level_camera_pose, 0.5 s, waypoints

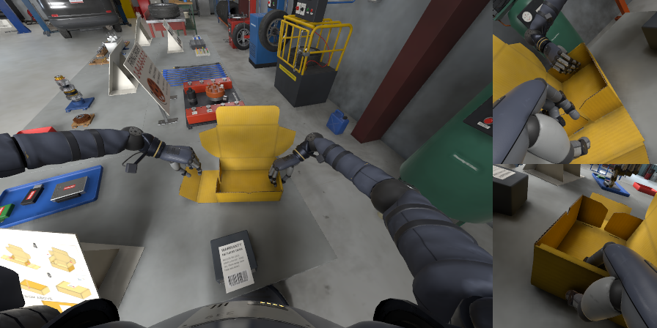R 138 583 396, -14 92 -37, -98 -17 -6, 3, tips 14 42 122, 18 60 125, 3 59 124, -13 58 121, -28 63 109. L -198 491 380, 23 97 2, -97 23 -5, 16, tips 15 -25 124, 16 -68 125, 6 -44 74, -10 -41 65, -22 -39 59. Base. Head 0 49. Camera 1414, 0 75 66, 100 0 0
R535646349486592463402483494003t500500500i500500500m500500500r500500500l500500500 L450623345523597502403523495016t500500500i500500500m500500500r500500500l500500500 B500500500 E500500

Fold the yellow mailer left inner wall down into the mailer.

R535648349486591461402483495000t507535478i502478490m501490496r500496499 L431633347549587502413549496016m500500499r500501500
